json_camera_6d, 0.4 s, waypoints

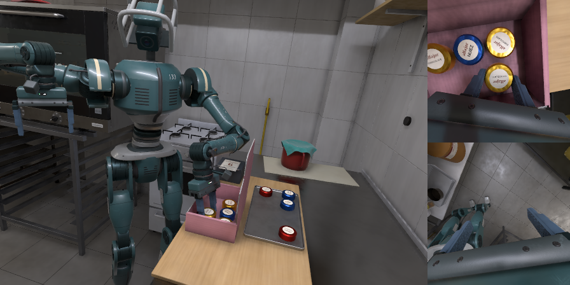R -486 -37 721, -10 95 31, -85 8 -52, 110. L -20 235 834, 11 98 15, -60 19 -78, 52. Base. Camera 529, 10 -95 -31
{"right": {"position": [-0.486, -0.037, 0.721], "rotation": [0.520, 0.310, -0.796, -0.849, 0.081, -0.523], "gripper": 0.110}, "left": {"position": [-0.020, 0.235, 0.834], "rotation": [0.793, 0.010, -0.610, -0.600, 0.187, -0.778], "gripper": 0.052}, "base": [0.000, 0.000, 0.000]}

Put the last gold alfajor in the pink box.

{"right": {"position": [-0.486, -0.037, 0.721], "rotation": [0.520, 0.310, -0.796, -0.849, 0.082, -0.523], "gripper": 0.110}, "left": {"position": [-0.024, 0.249, 0.831], "rotation": [0.792, 0.008, -0.610, -0.601, 0.183, -0.778], "gripper": 0.050}, "base": [0.000, 0.000, 0.000]}
